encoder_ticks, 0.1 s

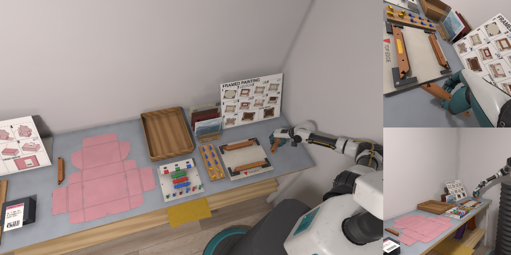R joints -28 66 91 75 -31 -13, 317 -538 67, -8 1 -100, 99 15 -8, 19, tips 15 28 124, 24 62 125, 6 62 125, -10 41 59, -21 40 54. Torso joints 451. Base. Camera 239 412 1292, 35 -46 -82, -74 -67 6
1727,2803,3088,2902,1699,1895,19,15,28,124,24,62,125,6,62,125,-10,41,59,-21,40,54,451,0,0,2048

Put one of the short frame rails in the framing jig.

1801,2774,3071,3047,1595,1595,4,16,47,119,22,52,122,6,54,122,-10,42,57,-21,41,52,451,0,0,2048
